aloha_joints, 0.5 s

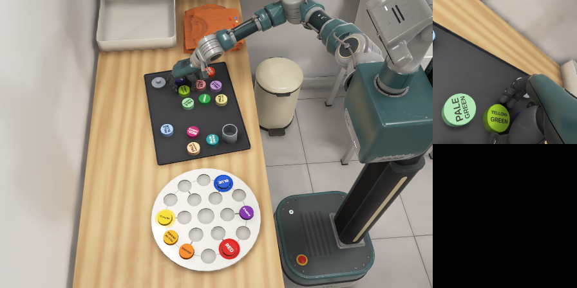R joints 45 73 -64 90 54 -40 37, 553 -429 31, 0 -1 -100, 99 -15 0, 49, tips 15 15 124, 24 79 125, 6 79 125, -10 40 66, -22 39 60. Torso joints 664. Base. Camera 532 599 1232, -5 -54 -84, -99 11 -1
[0.779, 1.279, -1.113, 1.568, 0.950, -0.700, 0.650, 0.51, 0.015, 0.015, 0.124, 0.024, 0.079, 0.125, 0.006, 0.079, 0.125, -0.010, 0.040, 0.066, -0.022, 0.039, 0.060, 0.664, 0.000, 0.000, 0.000]

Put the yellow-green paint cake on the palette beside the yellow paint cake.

[0.773, 1.278, -1.114, 1.566, 0.943, -0.693, 0.655, 0.51, 0.015, 0.014, 0.124, 0.023, 0.079, 0.125, 0.006, 0.078, 0.125, -0.010, 0.040, 0.066, -0.021, 0.039, 0.059, 0.664, 0.000, 0.000, 0.000]
